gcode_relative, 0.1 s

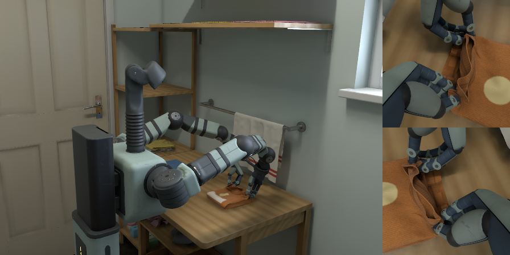R 556 -66 42, -58 0 -81, 69 53 -50, 0, tips 14 35 103, 17 48 105, 3 46 104, -11 42 102. L 550 40 47, -58 1 -81, -68 54 49, 0, tips 14 -35 103, 19 -48 105, 3 -47 105, -11 -42 102. Base. Camera -518 -1143 726, 56 79 -25, 82 -58 1

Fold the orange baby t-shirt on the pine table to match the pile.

T1 G91 G1 X0.7 Y0.2 Z-0.6
T1 M100 (thumb) -0.4 -1.7 0.8
T1 M100 (index) 0.2 1.6 0.7
T2 G91 G1 X1.0 Y0.0 Z0.1 A-0.2 B0.4 C-0.1 S0.0
T2 M100 (thumb) 0.1 2.3 1.4
T2 M100 (index) 0.0 -1.1 0.4
